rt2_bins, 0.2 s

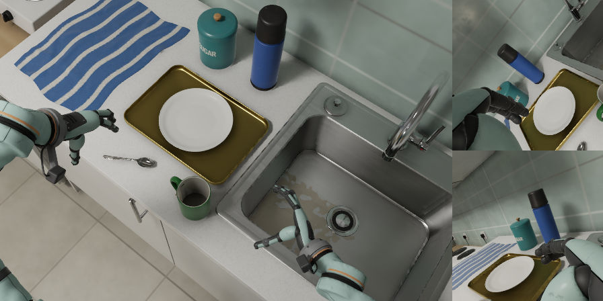R 521 82 193, -29 88 -38, 95 32 3, 81, tips 13 -24 96, 17 103 96, 4 103 98. L 396 396 323, 3 4 -100, -100 7 -3, 81, tips 13 8 104, 18 -86 105, 3 -87 105. Camera 206 -45 1088, 38 28 -88, 61 -79 2

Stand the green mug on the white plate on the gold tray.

0 128 128 128 128 128 128 0 128 128 128 128 128 128 128 128 128 129 125 122 142 118 106 59 128 123 128 128 134 128 128 133 128
